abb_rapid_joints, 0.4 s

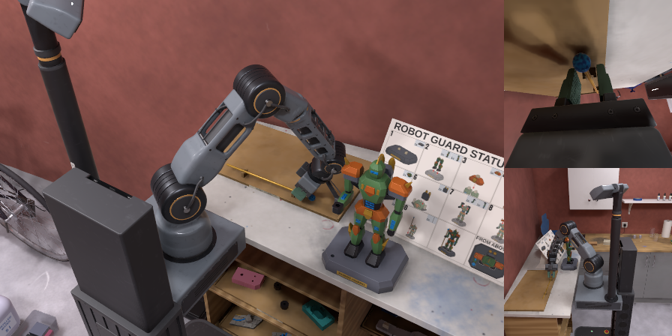R joints 32 38 110 31 54 -147, 421 -137 39, -1 49 -87, -100 -2 0, 29. Torso joints 580. Base. Camera -615 -714 1121, 62 45 -64, 56 -83 -4
MoveAbsJ [32.4,38.0,110.1,30.8,53.6,-146.6], vmax, fine, tool0;
g_MoveTo 28.9;
Set_torso [580.3];
Set_base [0.0,0.0,0.0];

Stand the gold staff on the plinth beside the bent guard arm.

MoveAbsJ [32.2,38.5,110.2,31.3,52.9,-146.9], vmax, fine, tool0;
Set_base [0.1,0.0,0.0];
